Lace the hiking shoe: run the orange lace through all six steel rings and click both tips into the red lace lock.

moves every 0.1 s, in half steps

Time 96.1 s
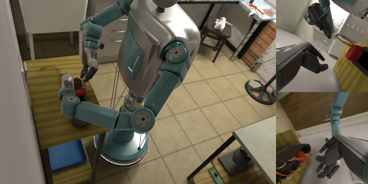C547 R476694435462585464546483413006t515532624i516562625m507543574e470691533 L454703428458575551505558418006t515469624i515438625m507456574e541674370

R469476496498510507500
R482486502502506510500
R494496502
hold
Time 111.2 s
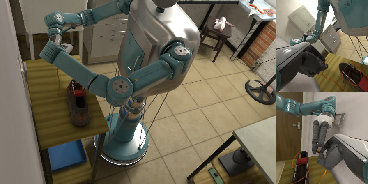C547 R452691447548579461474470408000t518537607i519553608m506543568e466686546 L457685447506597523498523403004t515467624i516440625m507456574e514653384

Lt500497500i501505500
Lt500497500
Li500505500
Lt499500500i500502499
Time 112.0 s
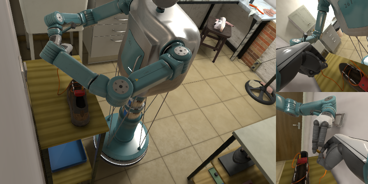C547 R452691447548579461474470408000t518537607i519553608m506543568e466686546 L457685447506597523498523403000t515464624i517446625m507456572e514653384

Lm500500497
Lm500500497
Lm500500497
hold
Lt501492498m500500497
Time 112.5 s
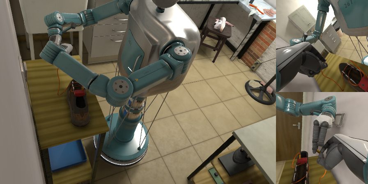C547 R452691447548579461474470408000t518537607i519553608m506543568e466686546 L457685447506597523498523403000t515464624i516445625m507456567e514653384

Rt500500499i500501499m500500502
Rt500495500i499507499m500499503 Lm500500497
Rt500492501i499512500m500499504
Rt500492501m500499503
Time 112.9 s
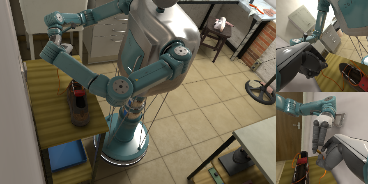C547 R452691447548579461474470408006t517531607i518562608m506542571e466686546 L457685447506597523498523403000t515464624i516445625m507456564e514653384

Rm500500502
Rm500501502
hold
R498498501t500500499
R489490506m500501501
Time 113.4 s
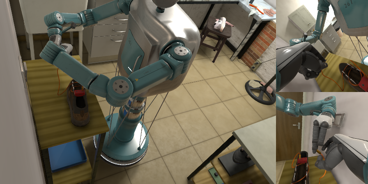C547 R451690448548579461474470408011t517528607i518566608m506543574e466686546 L457685447506597523498523403000t515464624i516445625m507456564e514653384

R479480512
R469478515
R466484517
R476490511
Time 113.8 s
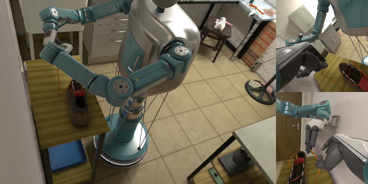C547 R445687451548579461474470408011t517528606i518566608m506544574e464683547 L457685447506597523498523403000t515464624i516445625m507456564e514653384

R491498503
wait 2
R500500500
Rt500499502i499501502
Rt501494508i498509510
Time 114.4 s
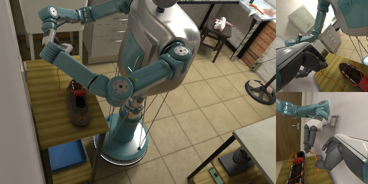C547 R445686451548579461474470408013t518528608i517567610m506544574e464683547 L457685447506597523498523403000t515464624i516445625m507456564e514653384

Rt502482517i497524517
Rt500471516i498532513
Rt499471508i500525504
Rt498479500i501514498
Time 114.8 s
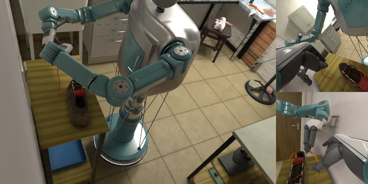C547 R445686451548579461474470408061t518496625i515601625m506544574e464683547 L457685447506597523498523403000t515464624i516445625m507456564e514653384

Rt497489498
Rt497494499
Ri500504499
hold
